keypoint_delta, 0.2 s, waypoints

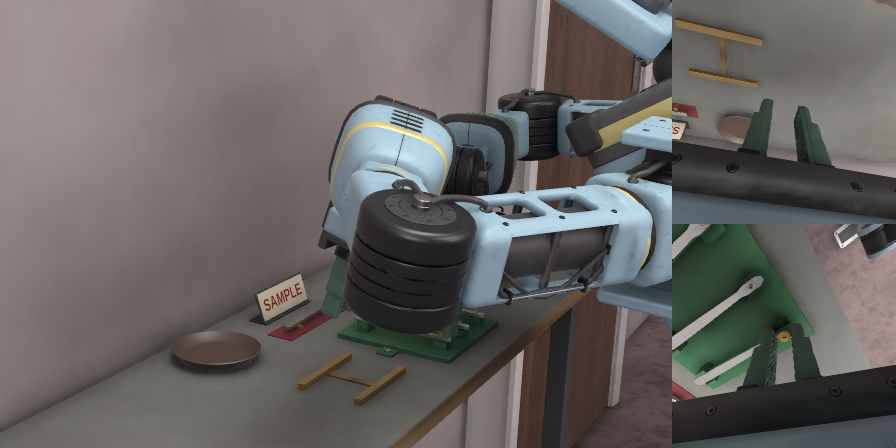R 156 529 1398, 0 100 0, 64 0 -77, 16. L 15 429 1198, -27 96 11, -50 -4 -86, 24. Base. Camera 570, 1 27 96, 100 -3 0

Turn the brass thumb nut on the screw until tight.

R499500499497500497507500507 L500500500 B500500500
